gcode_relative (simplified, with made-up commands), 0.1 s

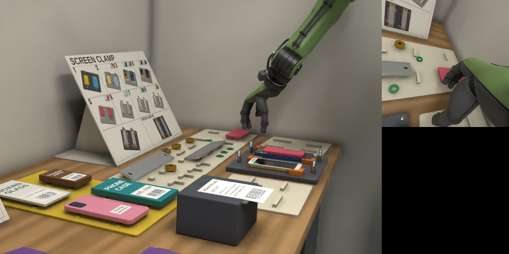R 132 -541 64, 1 4 -100, 13 -99 -3, 63, tips 15 8 125, 24 86 125, 7 86 125, -10 40 66. Base. Camera 849 687 345, -38 -90 -20, -93 38 4

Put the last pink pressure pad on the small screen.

G91 G1 X0.1 Y-13.4 Z-1.0 A0.4 B0.2 C4.1 S63.4
